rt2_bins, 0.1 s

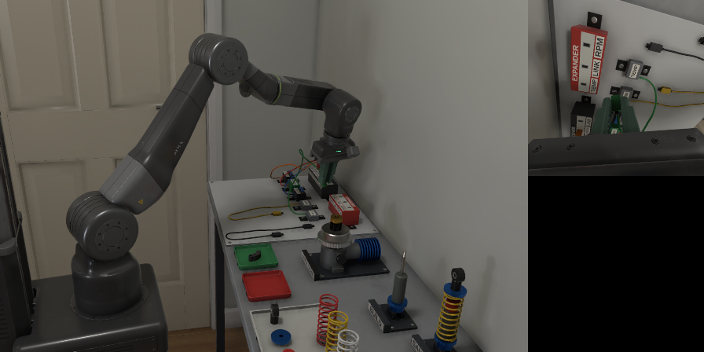R 666 194 939, -5 22 -97, -98 -19 0, 13. Base. Camera 67 -1015 1503, 30 87 -39, 95 -32 2

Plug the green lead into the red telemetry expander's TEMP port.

0 137 127 127 148 130 115 255 128 128 128
